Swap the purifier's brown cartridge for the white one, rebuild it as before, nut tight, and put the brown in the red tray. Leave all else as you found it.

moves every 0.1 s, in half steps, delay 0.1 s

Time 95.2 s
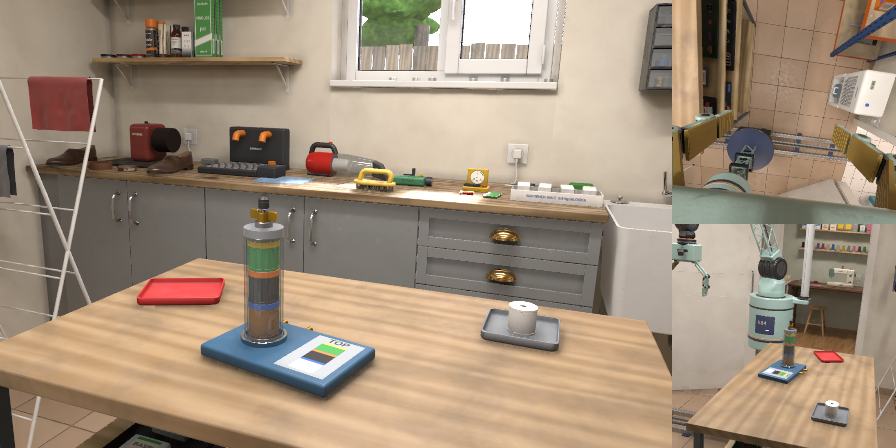C512 R407521324500600500464500407176e349351381

hold
B500501504
B500504515
B500509530
B500514544
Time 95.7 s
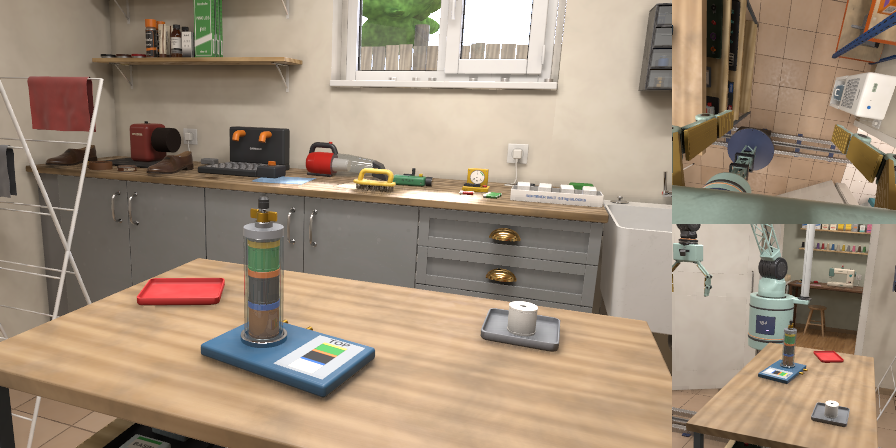C512 R410521328500600500467501406176e350351383

B501518556
B502520565
B502521571
B503522575
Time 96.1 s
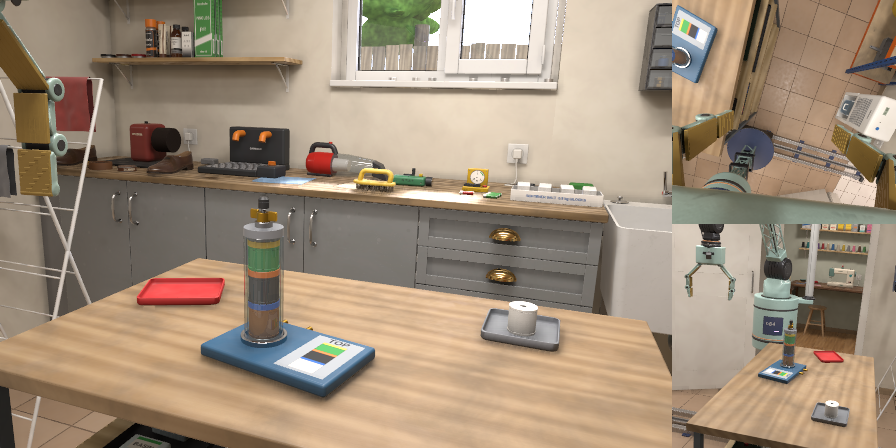C512 R434521364499600500486500401176e365351407

B505522574
B507521570
B507518563
B506515553
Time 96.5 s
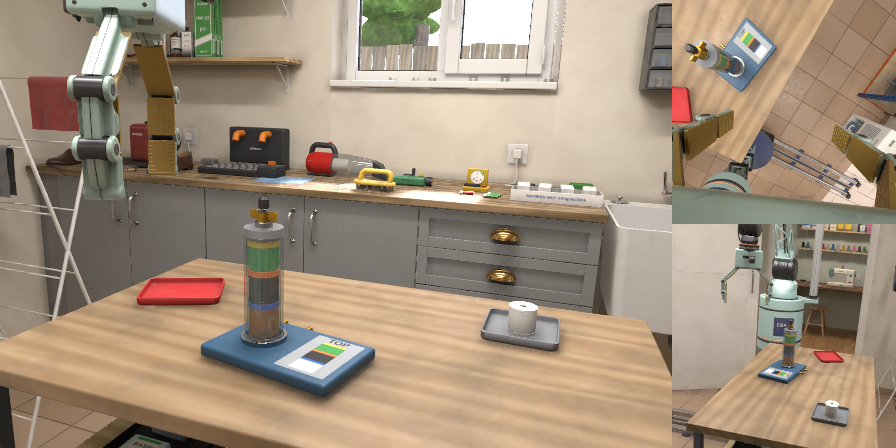C512 R452521405499600499507499400176e376351433

B505511541
B503507527
B501503512
hold
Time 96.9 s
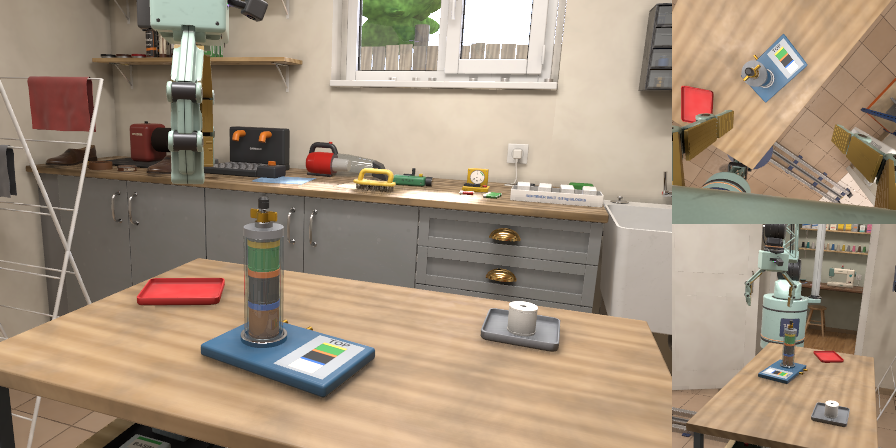C512 R457520423499600499516499401176e379351444

hold
hold
hold
hold
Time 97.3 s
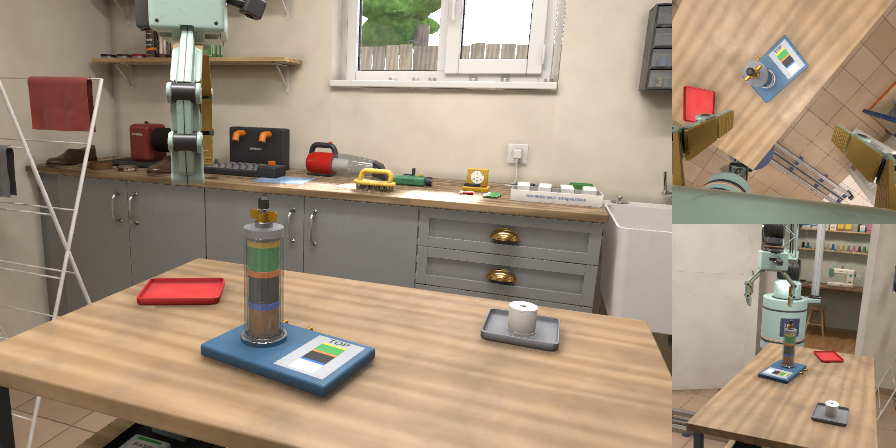C512 R457521422500600500516500401176e379351443

hold
R508504510500506500460
R519508523500514500460
R533508541500524500460
R540506553500534500500
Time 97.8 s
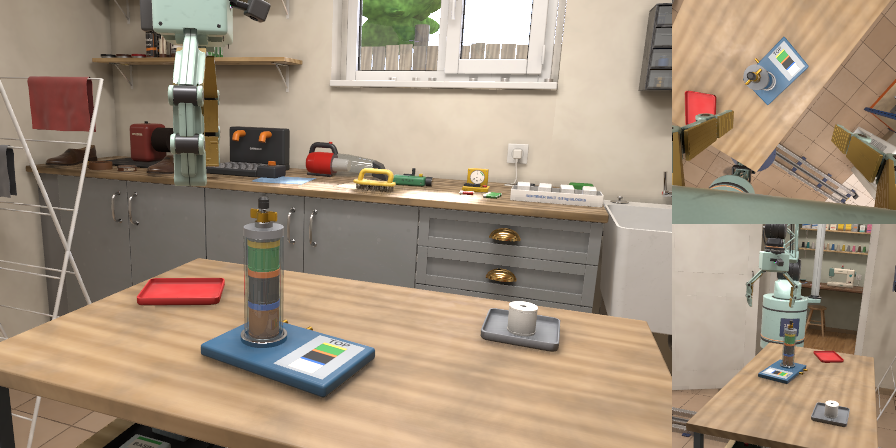C512 R459521424500600500511500401175e380351444

R545504559500542500460
R545506559500546498460
R546508557502546499460
R542512556502542499460
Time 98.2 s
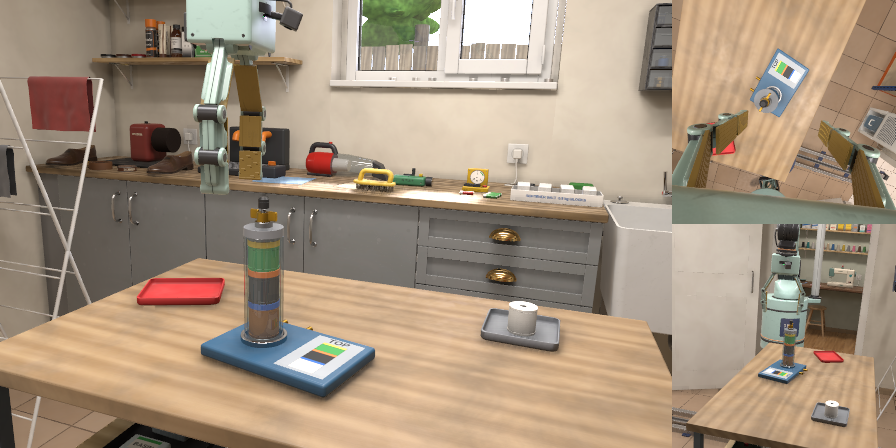C512 R469523437499600499477499403124e388355452

R533520541502530499460
R518526525503520497460
R508522508501510496460
R501520502500504498460
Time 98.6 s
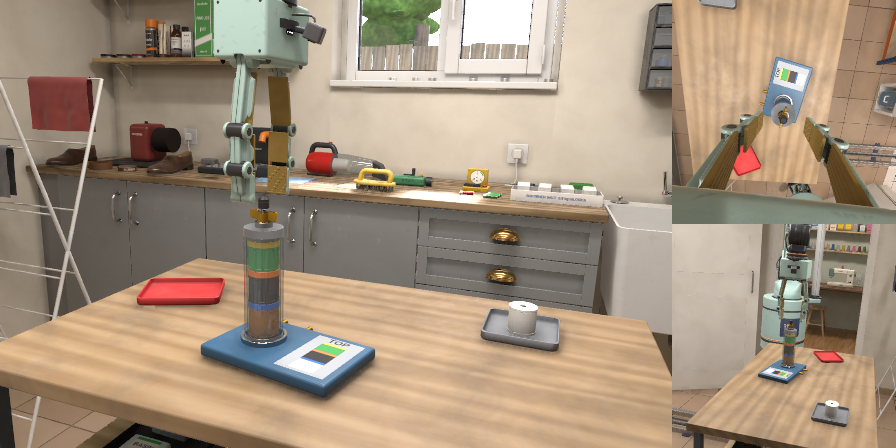C512 R475527445499600500457499410067e394359454

R500512500502500499460
R500506498502500499460
R498500500500500498469
R500500502
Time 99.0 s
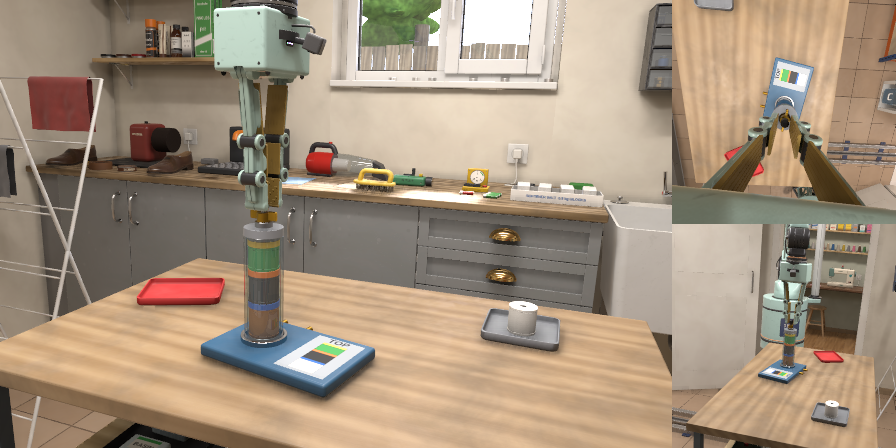C512 R475529445500600500456500410017e395360454

hold
hold
R500492502
R500484502
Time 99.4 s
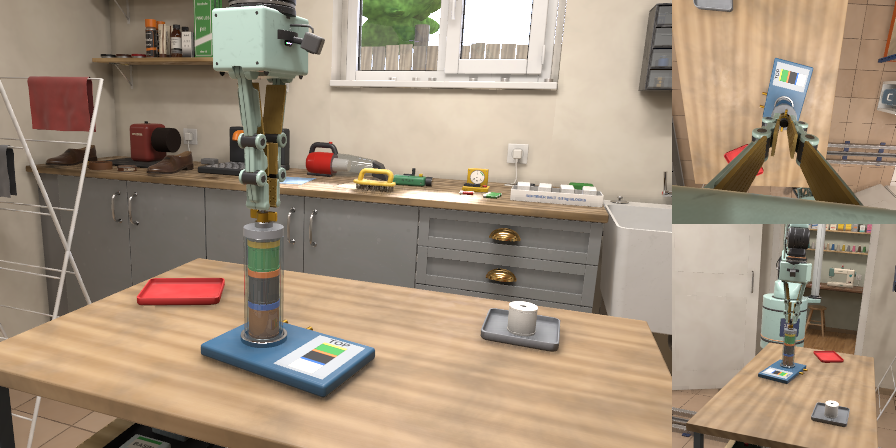C512 R475529445500600500456500410015e394359454

R500476502
R500474502
R502478500
R500478500
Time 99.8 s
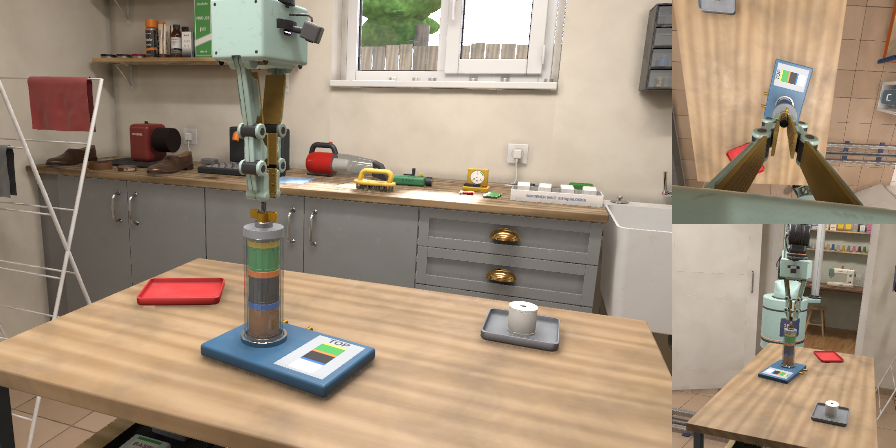C512 R475525445501600500456500410015e391357455

R500486500
hold
hold
hold
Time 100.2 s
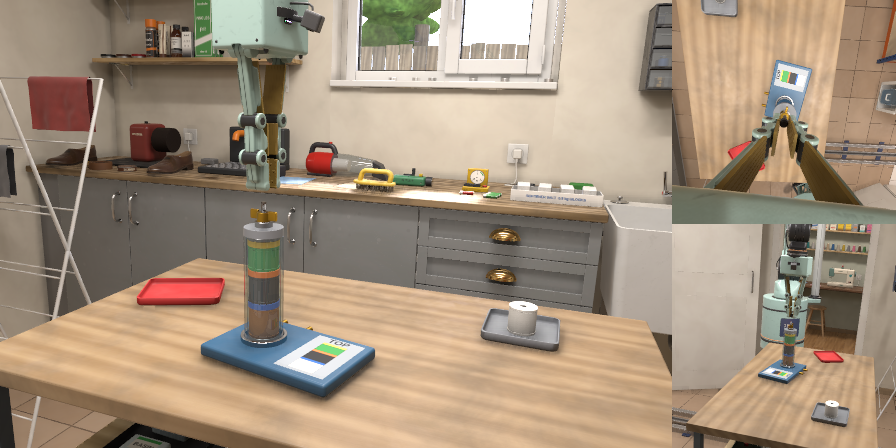C512 R475523445500600500456500410015e390357455

R504502517
R511506540500498500500
R517522564
R522540578500498500500
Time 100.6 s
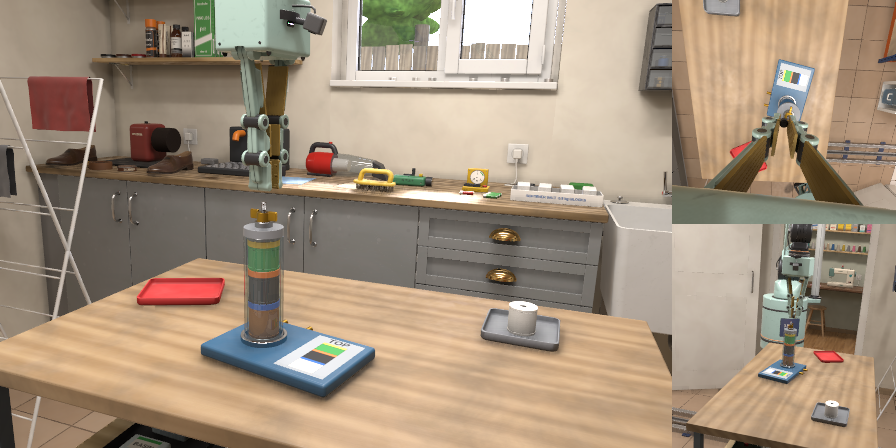C512 R476523449500600500456500410015e391357456

R521560580
R520572575502496499500
R517582566
R516588560502498499500
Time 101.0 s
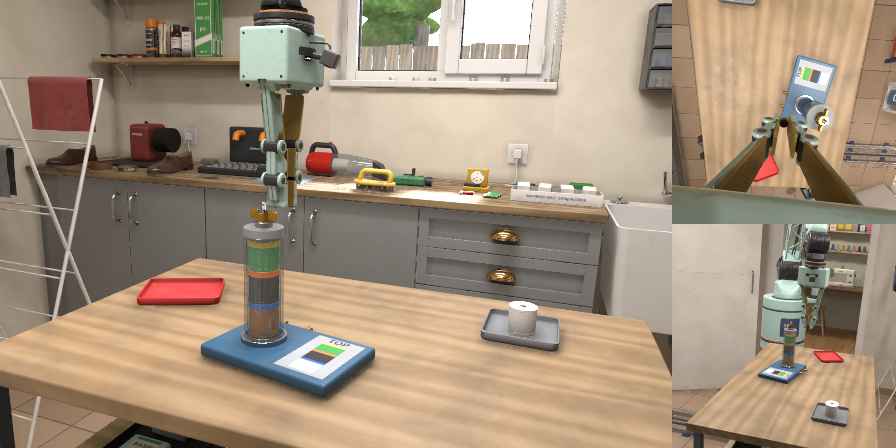C512 R481537467499600499458499409015e404366467

R514592553502498499500
R513596547502496499500
R511600540503496497500
R510602533
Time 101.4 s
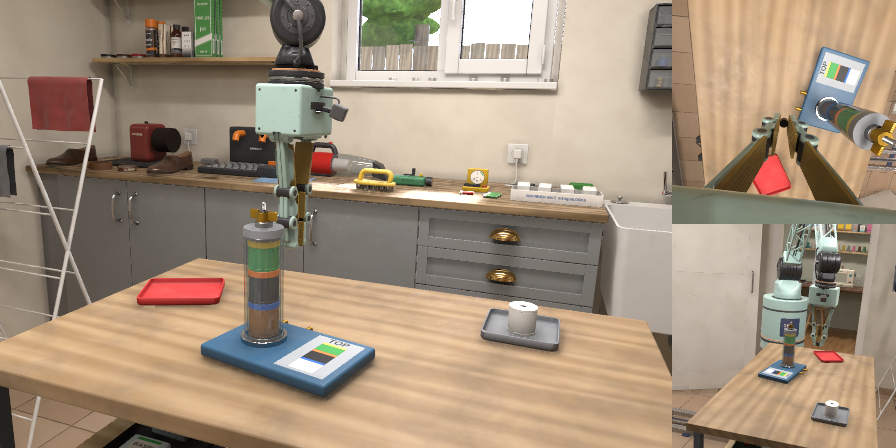C512 R484554477498600499460499408015e414376473

R508600527501498496500
R505594520
R503574513
R501550504
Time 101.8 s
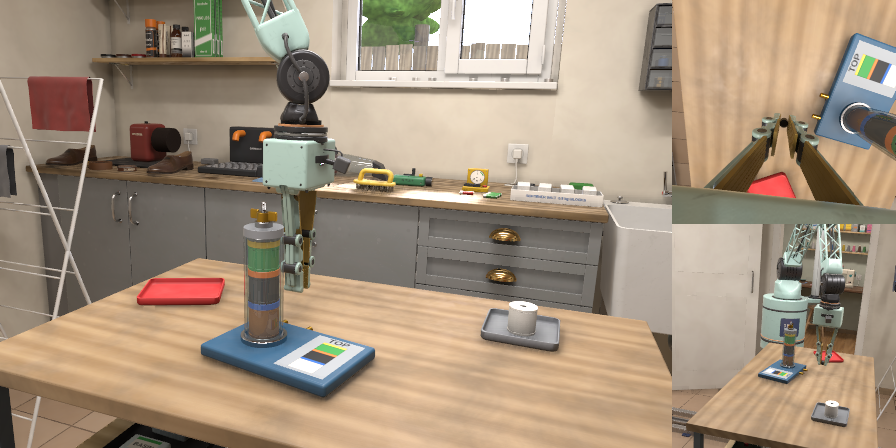C512 R485575483499600499461499408015e426390478

R500532500
R500524498
hold
hold
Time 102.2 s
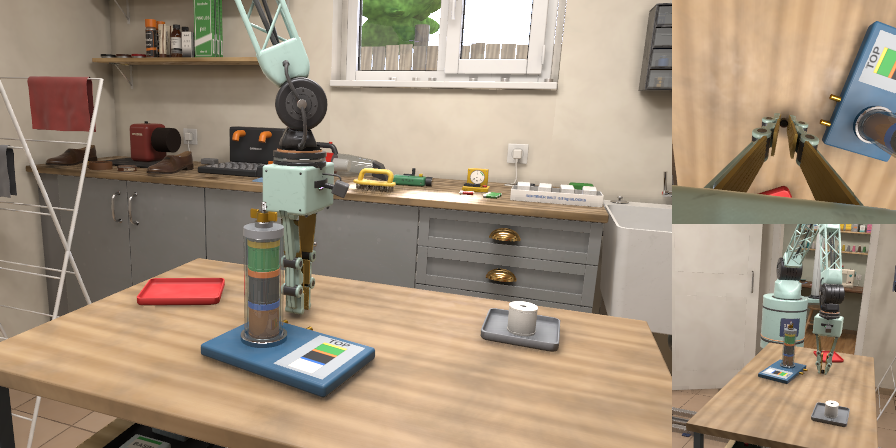C512 R486584484500600500461500408015e430396478

R500498500
hold
R500500500500498500514
R500500500
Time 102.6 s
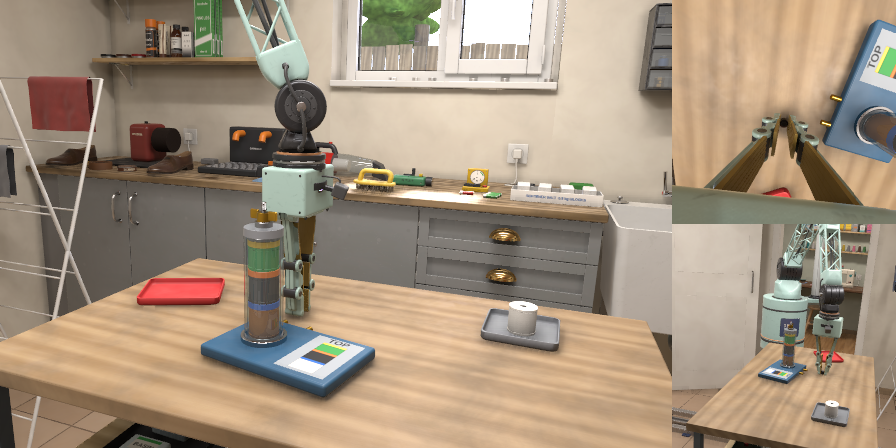C512 R486584484500600500461500408015e430395478

hold
hold
hold
hold
R500480500500500500509
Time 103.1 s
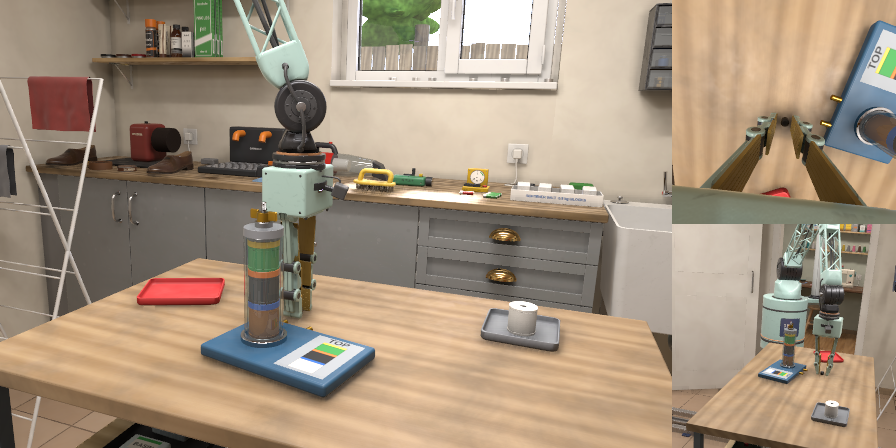C512 R486584484500600500462500407029e430395478

R499458498
R496428491
R496412484
R495400478501498502500
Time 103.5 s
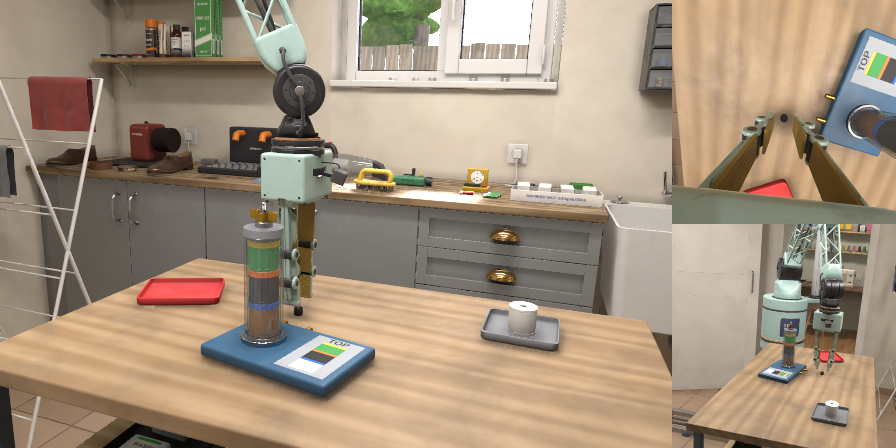C512 R485573483501600500462500407038e423386476

R492398473
R492400465500498502500
R490400458500498502500
R489402454500498502500
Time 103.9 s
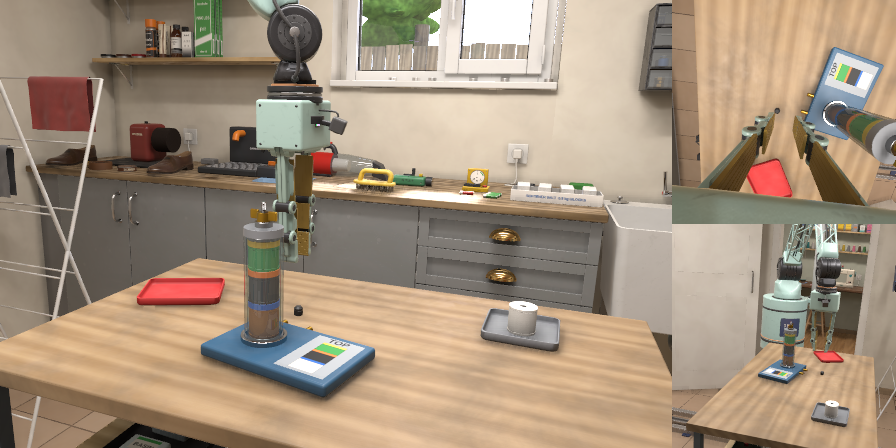C512 R484551476501600500464501407038e410372471

R488406450500498502500
R485408443
R485414436499496504500
R483424428
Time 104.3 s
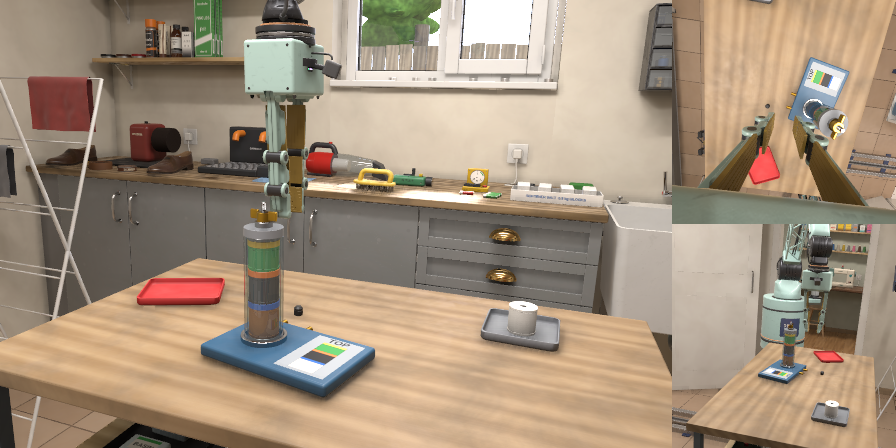C512 R481534467502600501465501406038e399363465

R481438425
R481468427498498501500
R485502436
R490534456
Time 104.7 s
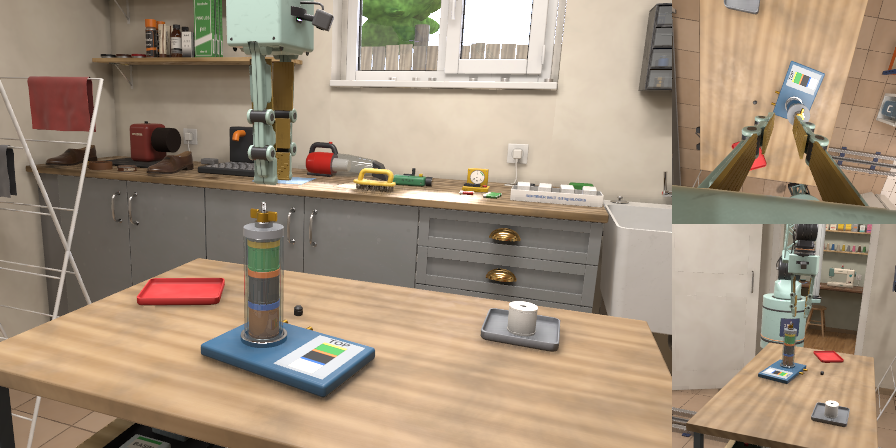C512 R477521450501600501467501406038e390356456

R494550474
R497546489
R500534494
R500522498
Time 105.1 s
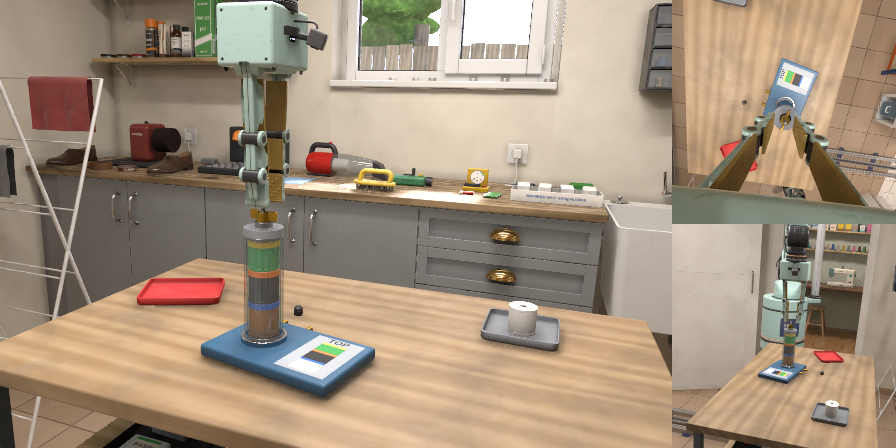C512 R476529445500600501467501406038e394359454

R500514500498498500462
R500508500
R500504500500500500500
R500504500
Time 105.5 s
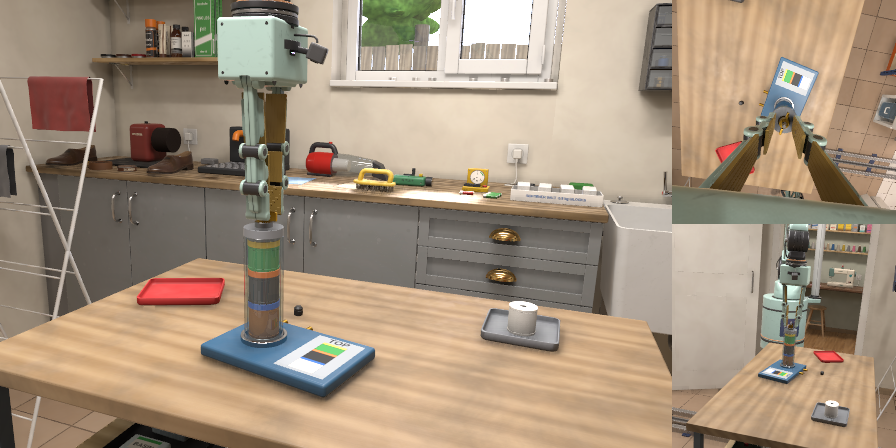C512 R476532445500600500468500405021e397361454

hold
hold
hold
hold
R500502502500466500500
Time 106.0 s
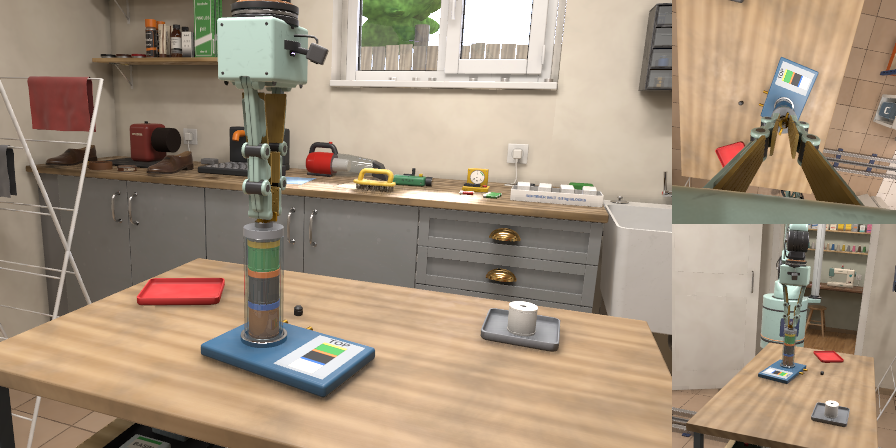C512 R476532445500600500468500405018e397361454

R500502502500434500500
R500502500500420500500
R500502500500418500500
R500502500500418500510
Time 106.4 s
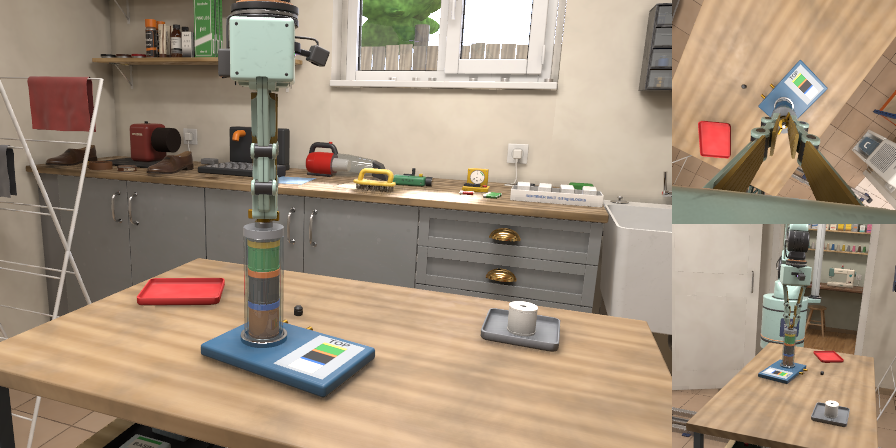C512 R476532445500600500521500402018e397361454

R500502500500440500500
R500502498500472500500
hold
hold
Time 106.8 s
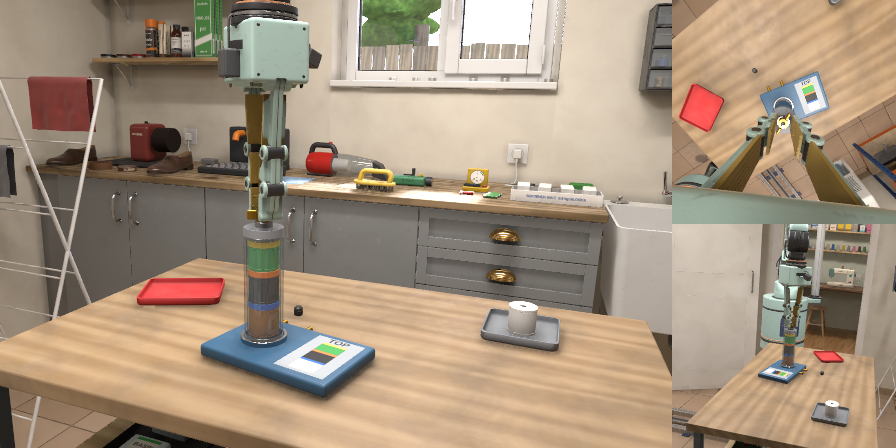C512 R476533445500600500547500412028e397361454

R513500507
R532502520
R545502528
R543502527500500500472
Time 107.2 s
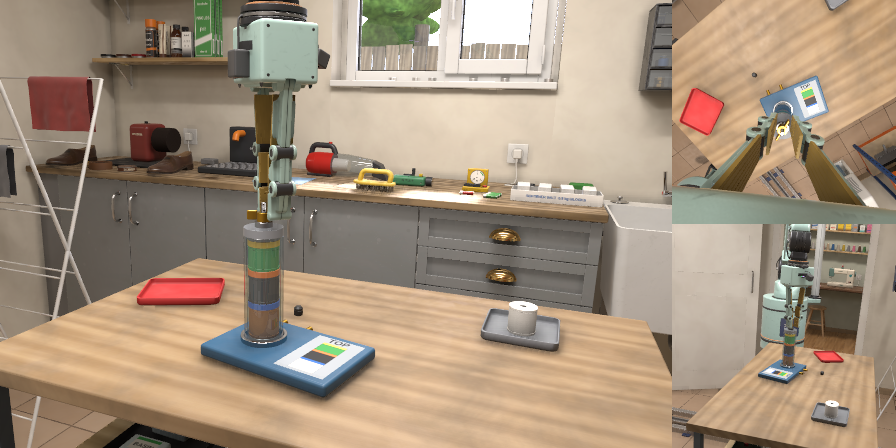C512 R480533447500600500547500412028e398362455

R531500518
R515502508
hold
hold
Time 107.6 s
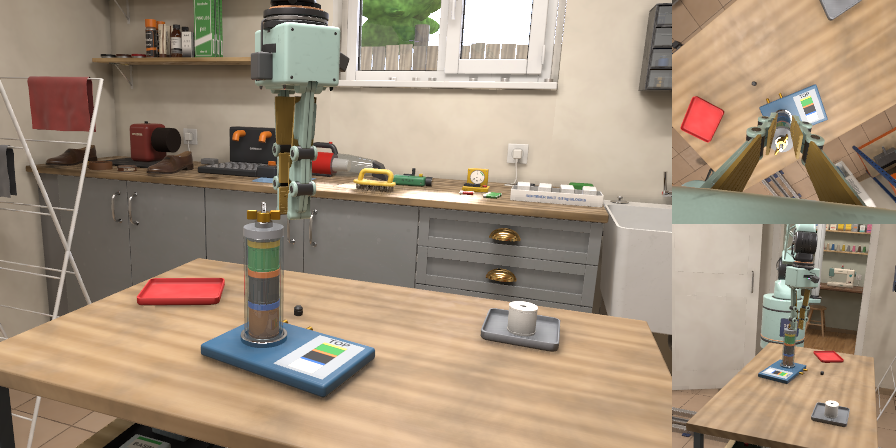C512 R486533450500600500547500412023e402365457

hold
hold
hold
hold
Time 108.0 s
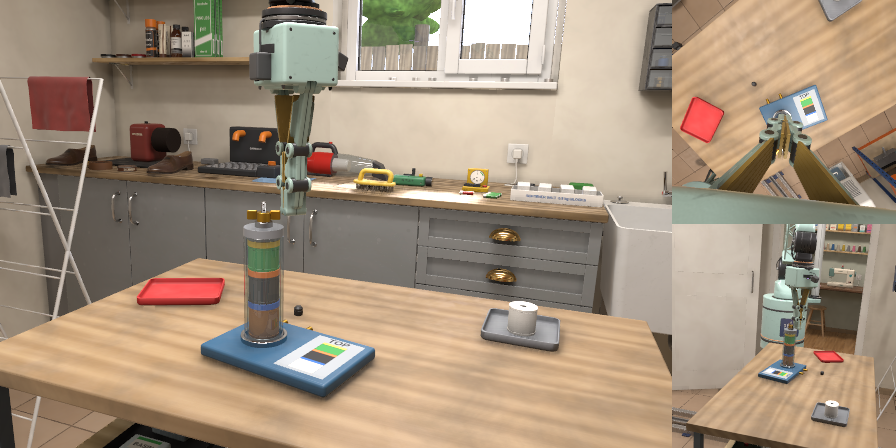C512 R486533450500600500547500412000e402365457

R486500523
R469500540
R447498524
R431500489
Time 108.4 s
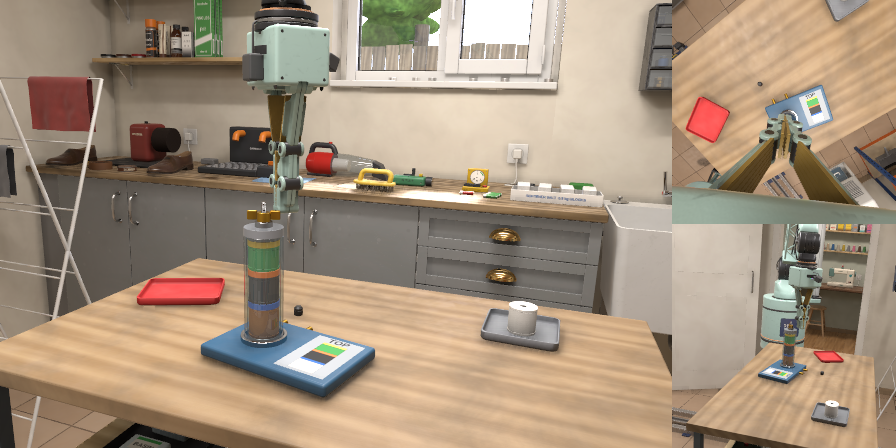C512 R480533456501600499547499412000e399362460

R423498460
R434498449
R472500439
R508500434
